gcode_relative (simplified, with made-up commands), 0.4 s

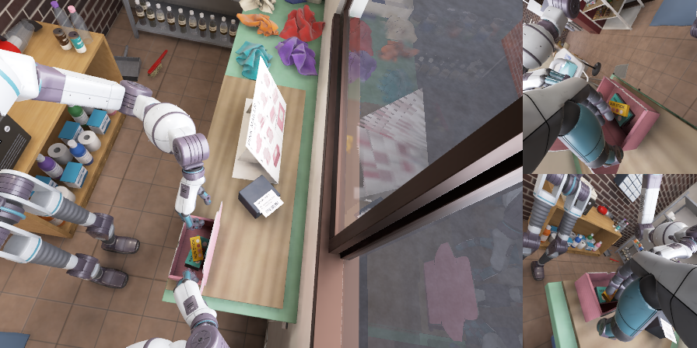R 629 -151 974, 7 23 -97, -67 73 12, 48, tips 21 24 153, 30 92 155, 6 93 154. L 583 104 977, 39 2 -92, 24 96 12, 51, tips 22 -22 154, 30 -93 155, 6 -93 155. Base. Camera 730 -200 1949, 3 44 -90, 98 16 11

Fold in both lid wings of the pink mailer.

T1 G91 G1 X0.0 Y0.0 Z0.0 A0.0 B0.0 C0.0 S47.8
T2 G91 G1 X20.5 Y30.3 Z5.1 A-1.9 B4.3 C-14.2 S48.0
T2 M100 (thumb) 0.0 -2.4 0.0
T2 M100 (index) 0.0 1.5 0.0
T2 M100 (middle) 0.0 0.6 0.0
